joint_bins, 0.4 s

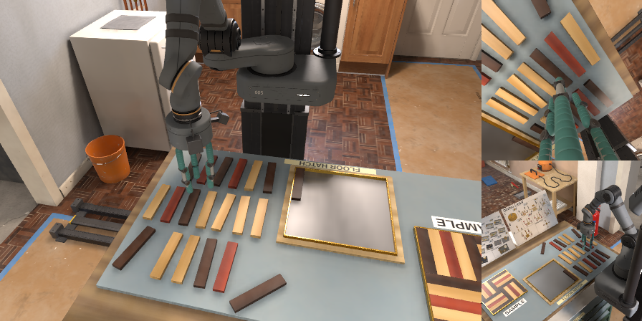R joints 65 -66 31 117 -9 37 -7, 454 -137 68, -1 1 -100, -5 -100 -1, 47. Torso joints 820. Base. Camera 1062 117 667, -75 -17 -64, -19 98 -4

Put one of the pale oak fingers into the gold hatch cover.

140 161 153 78 118 158 77 93 129 128 128 128
